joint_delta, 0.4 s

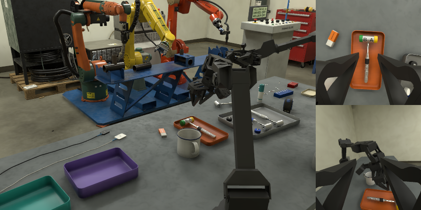R joints 30 21 92 107 69 65, 427 -47 294, -7 99 11, 100 7 -3, 46. L joints 46 37 56 -12 73 -141, 491 86 121, 31 -3 -95, -15 -99 -2, 36. Camera -165 997 582, 64 -66 -39, -72 -70 1

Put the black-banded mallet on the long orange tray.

done
